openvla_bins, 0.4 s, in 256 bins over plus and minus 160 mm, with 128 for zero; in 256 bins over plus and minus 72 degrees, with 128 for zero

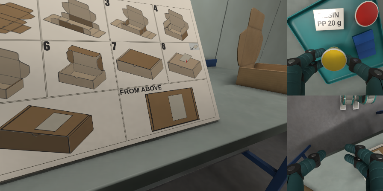R 250 -66 82, 0 92 38, -100 -2 6, 36, tips 0 -27 146, 12 26 146, -12 26 147. L -422 -80 429, 0 93 38, -100 -3 6, 32, tips 0 24 145, 12 -26 147, -12 -24 146. Base. Head 4 22. Camera 154, 0 -93 -38

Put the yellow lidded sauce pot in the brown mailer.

128 128 128 128 128 128 72 128 128 128 128 128 128 128 128 128 129 91 83 128 123 126 35 128 127 128 128 129 128 128 129 128 128 128 128 128 128
